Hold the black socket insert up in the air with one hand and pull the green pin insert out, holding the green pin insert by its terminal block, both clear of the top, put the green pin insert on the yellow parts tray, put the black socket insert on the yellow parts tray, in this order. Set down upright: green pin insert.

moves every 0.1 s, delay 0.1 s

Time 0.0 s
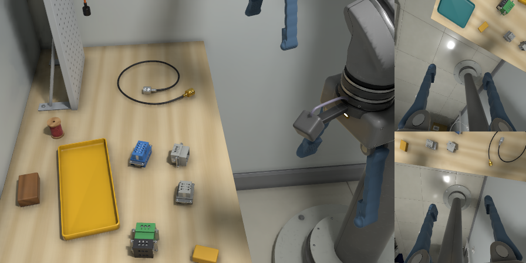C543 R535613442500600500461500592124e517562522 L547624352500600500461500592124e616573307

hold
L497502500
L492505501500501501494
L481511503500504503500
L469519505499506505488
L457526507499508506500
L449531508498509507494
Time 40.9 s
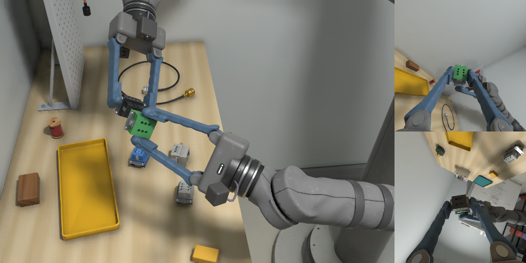C543 R470623395497542409581554522049e519586522 L475620382412481543540420544033e615644360

R487512508502511493500 L483526501482496487500
R482518512503515491500 L481529501481496486500
R479521515503518489500 L481530500480496486500
R477523516504520488500 L480531500480496486500
R476523517504521487500 L480531500479495486500
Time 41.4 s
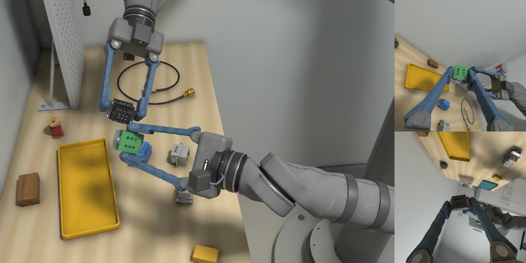C543 R463630399486546412590544508049e519584524 L468632382409508540523429566033e611636348

R476523517504521487500e495474495 L479531500479495486500
R476524517504521487500 L480530499479494486500
R476524517504521488500 L480530499480494485500
R476524517504521488500 L480530500480494485500
R476523517504521487500 L480530501480494486500
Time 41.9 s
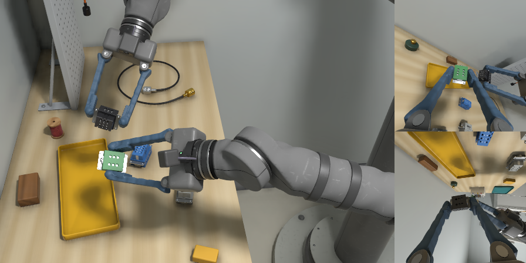C543 R454640406470554422595526482049e518575522 L459645383411536527506449586033e601632352

R476523518505521487500 L480529501479495486500
R476523518505522487500 L481529501479495486500
R475523518505522487500 L481529501479495485500
R475523518504522487500 L481530501480495486500
R476523518504521488500 L482534501480495486500
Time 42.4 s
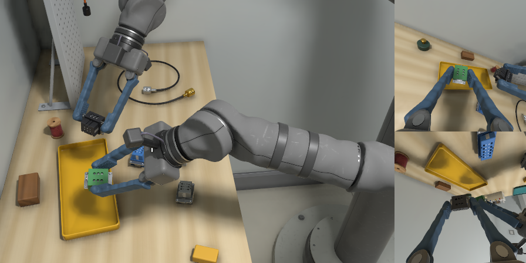C543 R444650413460565436589510455049e516563511 L451657383419559507492477597033e587626364

R478522516504520489500 L484538501482495487500
R482517513504516491500 L489538500487496491500
R486513510503512493500 L495535500492498495500
R492507506502507496500 L499528500
R497504502501504498500 L500520500
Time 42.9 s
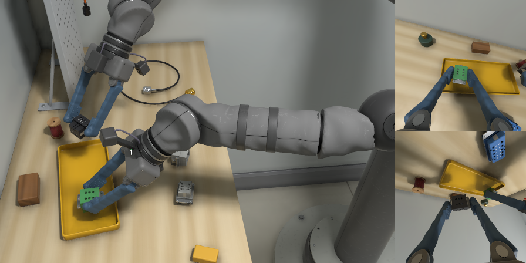C543 R436657419456574449576500435049e516561499 L446672383428569490485498599033e575615378

hold
L500505500
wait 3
L500502500501500500520
hold
hold
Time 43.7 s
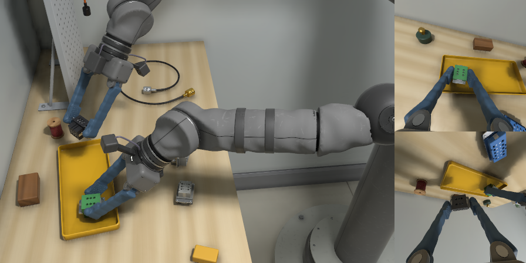C543 R436658420456575450575500433049e516560497 L445676383428569490485499599033e574614380

hold
hold
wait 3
R499505498 L502496501
R499513494 L504490501
R498526489 L508479501
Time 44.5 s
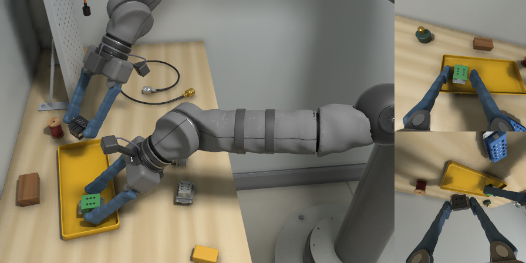C543 R436658420456575450575500433049e516561497 L446676383428569490485498599053e574614380

R498537485 L513468500500500500517
R498541488 L518457498
R498538492 L522451494500500500532
R499529496 L523451491
R499520499 L521456490500500500519e512508481
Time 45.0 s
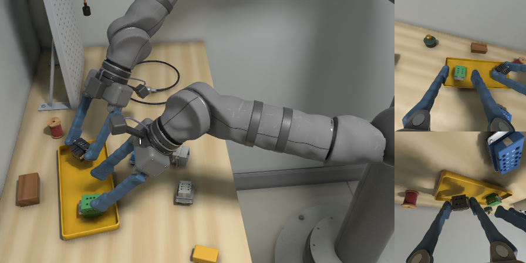C543 R435672415456575450575500434049e517576492 L451662383428569490485498599071e580621373

R500511500 L516467492e508504485
L511478494
L506488497
hold
hold
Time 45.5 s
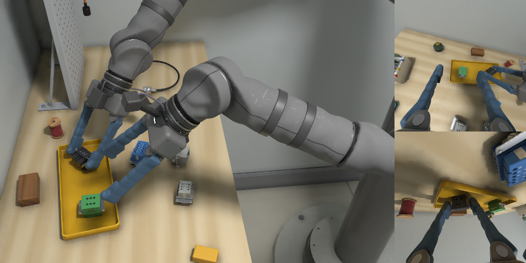C543 R435677415455574450575500433049e517581491 L458649380428569490485498599090e584624368

hold
hold
R500502500500500499514
hold
hold
hold
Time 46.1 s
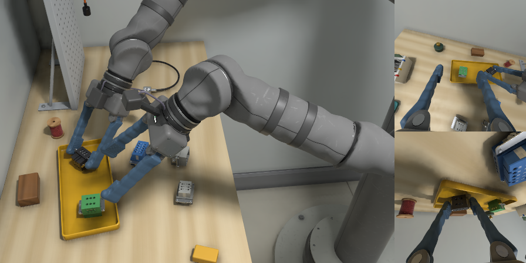C543 R435677415456575450575500433049e518581491 L458649380428569490485498599090e584624367

R501502500500500500500
hold
R501499500
R501495501
R502488503
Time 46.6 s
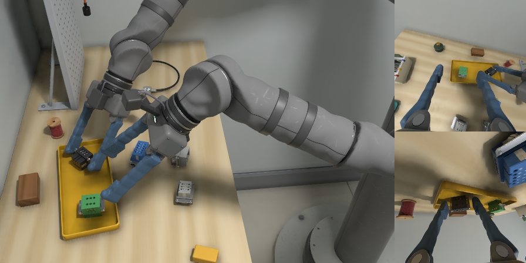C543 R435677415456575450575500433063e518582491 L458649380428569490485498599090e584624367

R504477506
R507467510500500500512
R509456517
R510451523500500499523
R509451525
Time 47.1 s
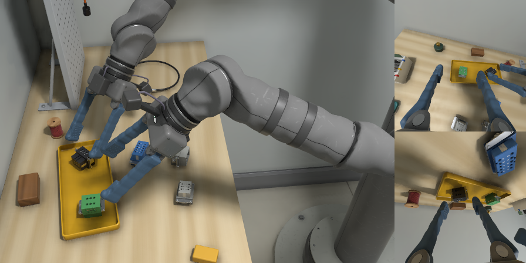C543 R437669417455574450575500433064e516568494 L458649380428569490485498599090e584624367

R508457524501500499504
R506467519
R504478513
R503488507
hold
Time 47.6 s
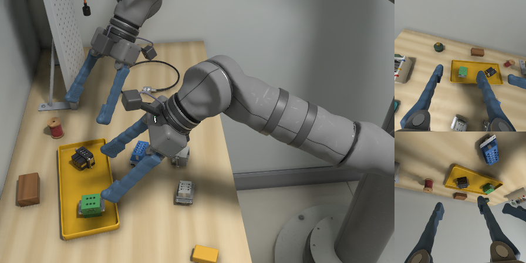C543 R440651427455575451574500433090e517550504 L458649380428569490485498599090e584624367

hold
hold
hold
hold
hold
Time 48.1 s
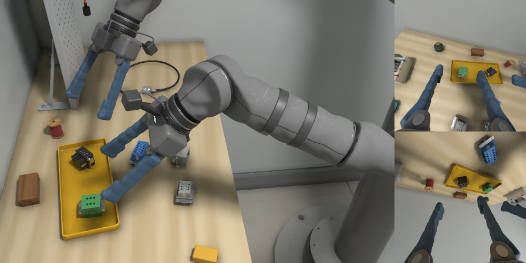C543 R440649427456575451575500433090e517549505 L458649380428569490485498599090e584624367

hold
hold
hold
hold
hold
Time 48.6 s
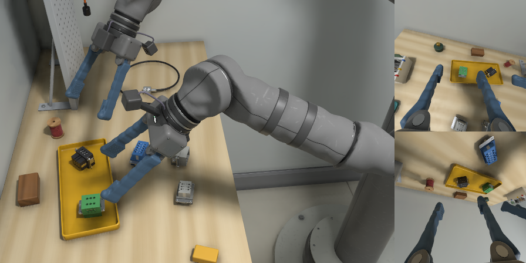C543 R440649427456575451575500433090e517549505 L458649380428569490485498599090e584624367

done
